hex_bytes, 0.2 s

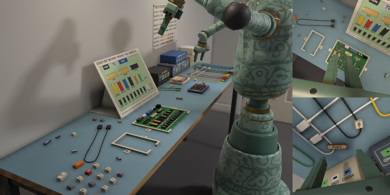R 419 503 2265, -11 97 22, -81 4 -59, 61. L 64 155 1239, -43 90 -2, 20 12 97, 14. Base. Camera 574, 0 34 94, 100 0 0

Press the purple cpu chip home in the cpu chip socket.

80D7CC8C582B81B9D1722800800800800800800DEA800800800
